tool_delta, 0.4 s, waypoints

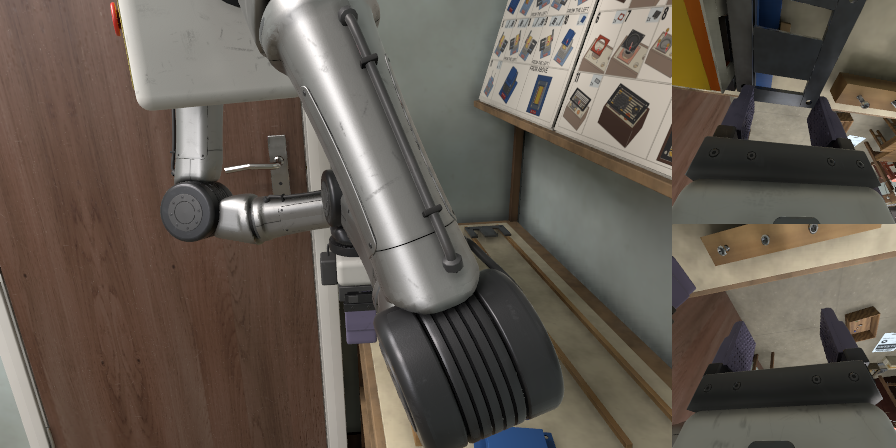R 12 363 616, 0 100 0, 2 0 -100, 77. L 69 420 768, 0 100 0, 2 0 -100, 63. Base. Camera 489, -2 34 94, 100 5 0

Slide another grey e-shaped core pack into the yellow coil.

R500500500 L500496501500500501490 B500500500
